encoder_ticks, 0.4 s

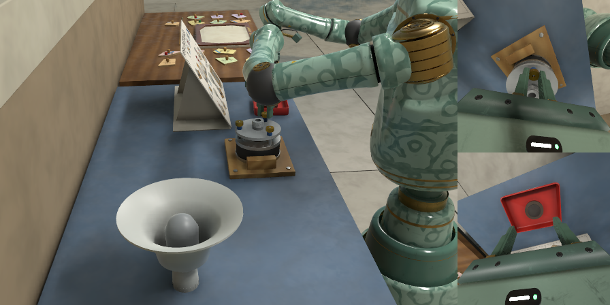R joints 56 41 -37 85 108 -136 55, 537 -341 125, 0 0 -100, -35 94 0, 75. L joints 80 9 -82 89 111 -116 -168, 457 -17 125, 0 0 -100, -97 25 0, 19. Torso joints 312. Base. Camera 86 1215 688, 32 -82 -47, -93 -36 -1
2690,2515,1629,3020,3273,496,2679,75,2960,2147,1118,3058,3311,727,139,19,312,0,0,2048

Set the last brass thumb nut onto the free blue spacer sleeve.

2690,2515,1630,3020,3272,496,2679,75,2960,2148,1119,3055,3312,725,137,38,312,0,0,2048
